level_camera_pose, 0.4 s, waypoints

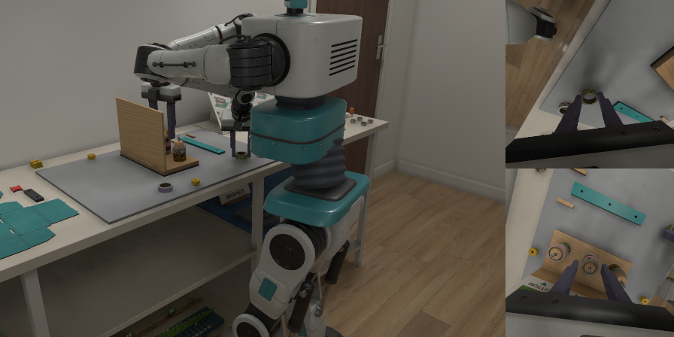R -291 460 1428, 0 100 0, 88 0 -48, 56. L -30 521 1420, -1 91 43, -100 -1 -2, 41. Base. Camera 1359, 1 38 93, 100 -2 0
R427615607500600500588500452056 L493630605499591543400499498041 B500500500

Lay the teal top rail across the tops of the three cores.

R436610617500600500600500490048 L477618602483590539408500460038
